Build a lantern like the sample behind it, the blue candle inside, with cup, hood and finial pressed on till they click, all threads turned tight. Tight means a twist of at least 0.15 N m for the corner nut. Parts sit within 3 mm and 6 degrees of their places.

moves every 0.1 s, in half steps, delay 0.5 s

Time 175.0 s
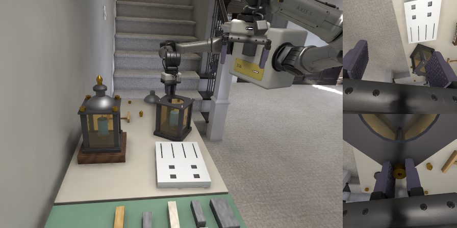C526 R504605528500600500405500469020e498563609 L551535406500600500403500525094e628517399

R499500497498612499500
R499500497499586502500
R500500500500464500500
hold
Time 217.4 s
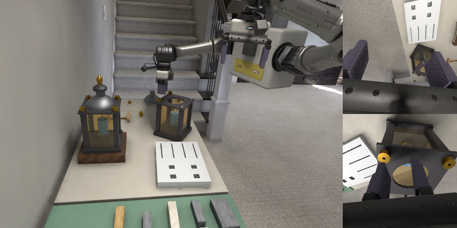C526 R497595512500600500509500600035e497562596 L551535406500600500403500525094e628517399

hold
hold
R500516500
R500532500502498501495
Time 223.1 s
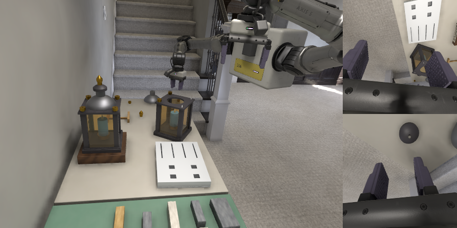C526 R516618588500600500407500538043e531556667 L551535406500600500403500525094e628517399

R510562552500460500500
R505556524500482500500
R500534504500494500500
hold
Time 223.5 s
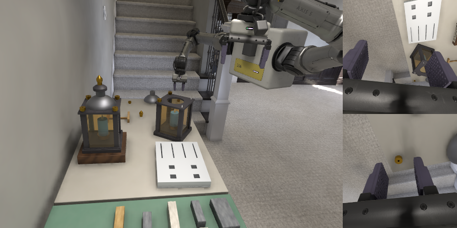C526 R520630611500600500402500480043e547545678 L551535406500600500403500525094e628517399

hold
hold
hold
hold
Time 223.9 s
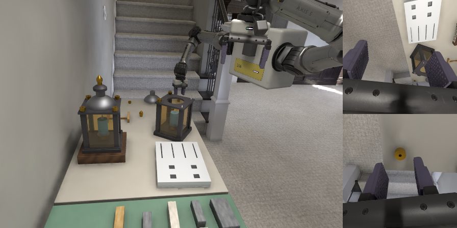C526 R522641619500600500408500461043e548545678 L551535405500600500403500525094e628517399

R500522500500500500495
R501544498500498500490
R502550496
R501544498
R500526500
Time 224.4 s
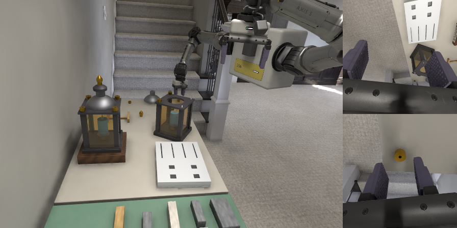C526 R522641619500600500408500461043e548545678 L551535406500600500403500525094e628517399

hold
hold
R500500500500500500479
hold
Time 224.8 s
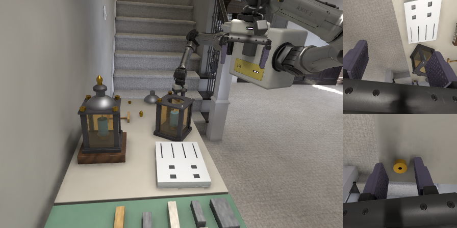C526 R522650618500600500408500460043e544551676 L551535406500600500403500525094e628517399

hold
hold
hold
hold
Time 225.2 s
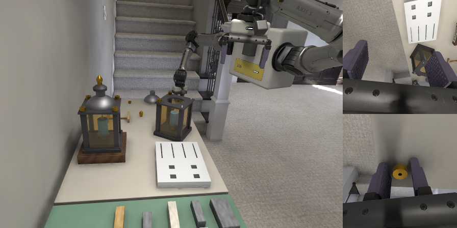C526 R522651618500600500408500460025e543552676 L551535406500600500403500525094e628517399

R498474495500498500500
R497448483500490500500
R493440451500464500500
R490442415500438500500
R488444390500422500500
R490444384500416500500e432542450
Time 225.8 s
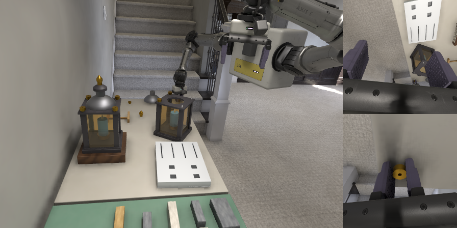C526 R522651618500600500408500460021e544551676 L551535406500600500403500525094e628517399

R494446386500416500500e423538437
R495446388500416500500
R499448390500416500500
R503446390498414499500
